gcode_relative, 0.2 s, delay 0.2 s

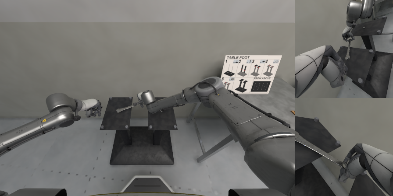R 691 55 709, 5 2 -100, 94 34 5, 8, tips 17 34 122, 18 68 123, 7 48 68, -11 47 60. L 503 301 837, 0 0 -100, -82 57 0, 0, tips 22 -47 87, 19 -51 134, 6 -47 80, -11 -43 72. Base. Head 0 48. Camera 134 2 1403, 67 0 -74, 0 -100 0

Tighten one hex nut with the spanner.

T1 G91 G1 X-22.3 Y-5.8 Z0.0 A-0.3 B0.3 C-6.8 S0.0
